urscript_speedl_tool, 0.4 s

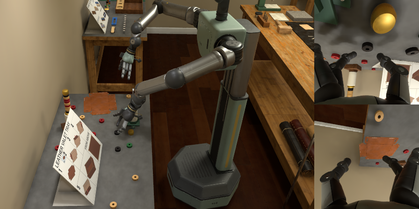R -201 1108 1899, -40 91 -12, 30 0 -95, 79, tips 0 -49 145, 23 102 130, 0 47 147, -23 103 129. L -184 1248 1476, -52 85 -12, 20 -1 -98, 50, tips 0 35 145, 23 -102 129, 0 -32 147, -23 -100 131. Base. Camera 1291, 2 59 81, 100 -4 0

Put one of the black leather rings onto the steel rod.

speedl(in_tool([0.000, 0.000, 0.000, 0.00, 0.00, 0.00]), a=5) # right
rq_move(94) # right
set_thumb([0.000, 0.000, 0.000]) # right
set_index([0.000, 0.000, 0.000]) # right
set_middle([0.000, 0.000, 0.000]) # right
set_ring([0.000, 0.000, 0.000]) # right
speedl(in_tool([0.015, -0.001, 0.064, 0.00, 0.00, 0.00]), a=5) # left
rq_move(183) # left
set_thumb([0.000, -0.012, 0.000]) # left
set_index([0.000, 0.000, 0.000]) # left
set_middle([0.000, 0.013, 0.000]) # left
set_ring([0.000, 0.000, 0.000]) # left
set_base([0.000, 0.000, 0.000])
